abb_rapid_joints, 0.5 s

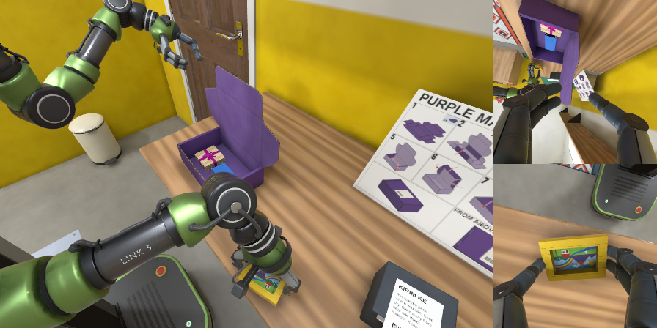R joints 10 -19 115 -35 -76 -116, 370 -332 865, 0 0 -100, -32 95 0, 85, tips 0 -51 145, 12 51 146, -12 51 146. L joints 25 6 114 52 -78 -162, 558 221 1102, 17 -81 -56, 98 21 0, 40, tips 0 29 146, 12 -28 147, -12 -28 147. Torso joints 716. Base. Camera 247 -448 1371, 42 56 -71, 78 -63 -3
T_ROB_R: MoveAbsJ [9.9,-19.0,115.3,-35.2,-76.4,-116.1], vmax, fine, tool0;
T_ROB_R: g_MoveTo 85.1;
T_ROB_R: Set_thumb [0.0,-51.2,145.4];
T_ROB_R: Set_index [11.5,51.1,146.4];
T_ROB_R: Set_middle [-11.5,50.9,146.4];
T_ROB_L: MoveAbsJ [25.1,6.3,114.1,51.7,-77.9,-162.2], vmax, fine, tool0;
T_ROB_L: g_MoveTo 40.2;
T_ROB_L: Set_thumb [0.0,29.5,145.5];
T_ROB_L: Set_index [11.5,-27.7,146.7];
T_ROB_L: Set_middle [-11.5,-28.0,146.7];
Set_torso [716.2];
Set_base [0.0,0.0,0.0];

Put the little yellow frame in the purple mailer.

T_ROB_R: MoveAbsJ [-10.1,-14.7,122.1,-29.3,-80.8,-130.9], vmax, fine, tool0;
T_ROB_R: g_MoveTo 70.1;
T_ROB_R: Set_thumb [0.0,-39.5,145.5];
T_ROB_R: Set_index [11.5,40.3,146.5];
T_ROB_R: Set_middle [-11.5,40.1,146.5];
T_ROB_L: g_MoveTo 40.1;
T_ROB_L: Set_index [11.5,-27.8,146.6];
T_ROB_L: Set_middle [-11.5,-28.3,146.6];
Set_base [-0.1,-0.1,0.0];
